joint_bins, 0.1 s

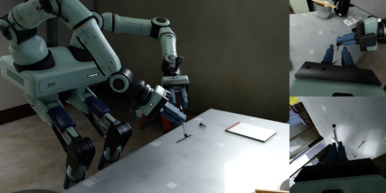R joints -7 60 0 89 148 25 100, 518 23 109, 64 49 -59, -64 -9 -77, 8. L joints 50 72 60 100 1 -5 81, 476 80 138, 63 -64 -45, -72 -70 0, 28. Torso joints 141. Camera 965 -636 419, -64 71 -28, 75 66 -5

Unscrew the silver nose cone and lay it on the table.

128 128 128 128 128 128 128 0 127 128 128 127 128 128 128 77 128
